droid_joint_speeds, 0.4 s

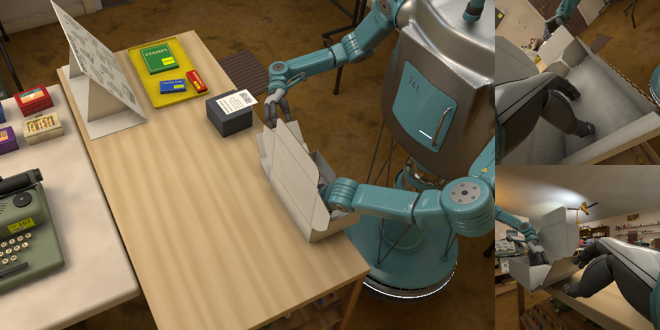R joints -2 29 9 89 120 -64 -52, 414 -246 829, 9 87 -48, 81 22 54, 47, tips 15 16 125, 21 77 125, 4 78 125. L joints 86 26 -112 87 -75 30 140, 467 33 777, 0 0 -100, -7 100 0, 65, tips 15 -7 125, 21 -86 125, 4 -87 125. Torso joints 277. Base. Camera 994 656 1899, -29 -58 -76, -89 45 -1

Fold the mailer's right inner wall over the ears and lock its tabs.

[0.39, -0.01, -0.16, -0.13, -0.07, -0.32, -0.42, 0.50, 0.000, 0.000, 0.000, 0.002, 0.001, 0.002, 0.000, 0.000, 0.000, 0.00, 0.00, 0.00, 0.00, 0.00, 0.00, 0.00, 0.29, 0.000, 0.000, 0.000, 0.000, -0.003, 0.000, 0.000, 0.000, 0.000, 0.000, 0.000, 0.000, 0.000]
